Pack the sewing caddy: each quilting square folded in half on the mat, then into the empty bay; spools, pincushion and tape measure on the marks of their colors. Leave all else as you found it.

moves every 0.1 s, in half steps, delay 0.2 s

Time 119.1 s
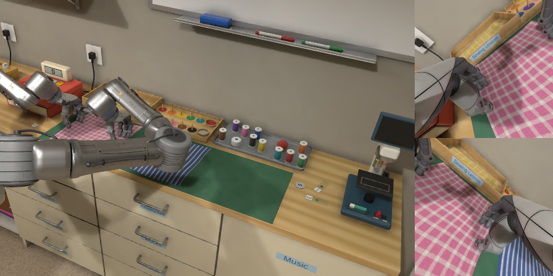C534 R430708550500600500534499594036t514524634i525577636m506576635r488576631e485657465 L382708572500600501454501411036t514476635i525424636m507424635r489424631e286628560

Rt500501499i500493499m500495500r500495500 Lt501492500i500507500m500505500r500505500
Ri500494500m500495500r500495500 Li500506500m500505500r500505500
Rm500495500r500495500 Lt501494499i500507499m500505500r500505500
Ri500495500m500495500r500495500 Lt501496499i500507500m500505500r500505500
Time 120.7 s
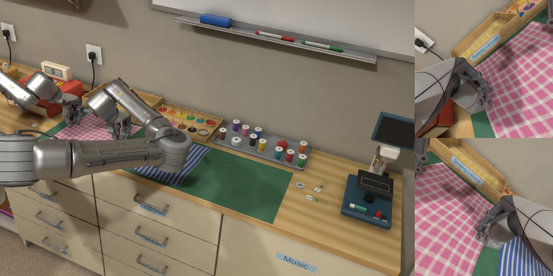C534 R430708550501600501534499594000t517540634i525554635m507557635r488552631e485657465 L382708572500600501454501411000t517461633i524449633m506447634r489449632e286628560

R500500500t501505500m500494500 L500500500t503474488
R500500500t501506500 Lt503474488i496515493m499509496
Rt501507500 Lt502475488m500509496
Rt501510497i499496499m500497499 Lt502475488m500509496
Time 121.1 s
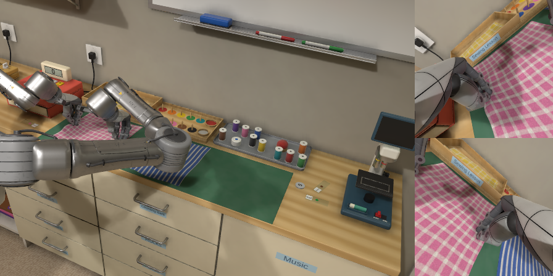C534 R430708550500600500534500594000t517541635i525553635m507552636r488551631e485657465 L383708572500600501454501411000t518455631i527449634m505450633r489449632e286628560

Rt503524490i497488495m499493496 Lt502476488i494518492
Rt505536483i494481491m498490494 Lt502476488i494519491
Rt505538481i494481490m498489494 Lt502475488
Rt505536482 Lt502475488i494520490m499502500
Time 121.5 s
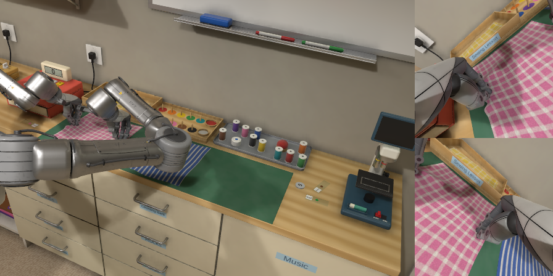C534 R430708550500600500534500594000t517544635i526551635m505550635r488551631e485657465 L383708572500600501454501411000t518454631i525447635m506457631r489449632e286628560

Rt504533482m501495497 Lt503475487
Rt504532482 Lt503474487m500502499
Rt504532482 Lt502475487m500500499
Rt504531483 Lt503475487
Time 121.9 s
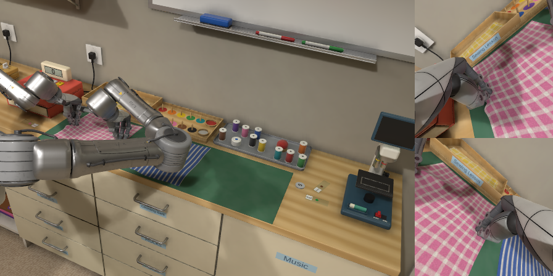C534 R430708550501600500534499594000t518550633i527554636m505543631r488551631e485657465 L382708572500600501454501411000t518453631i526447635m505459630r489449631e286628560

Rt504530483m501499499 Lt502475487
Rt504530483 Lt502475487
Rt504530483m500499499 Lt502475487
Rt503530484 Lt502475487
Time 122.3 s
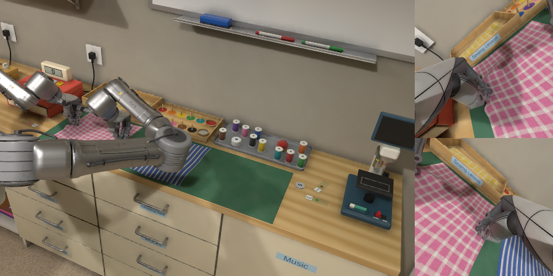C534 R430708550501600500534499594000t519550633i527555636m506542630r488551631e485657465 L382708572500600501454501411000t518452631i526447635m505458630r489449632e286628560

Rt503529484 Lt502475487
Rt503530484 Lt502475487
Rt503530484 Lt502475487
Rt503530484 Lt502475487
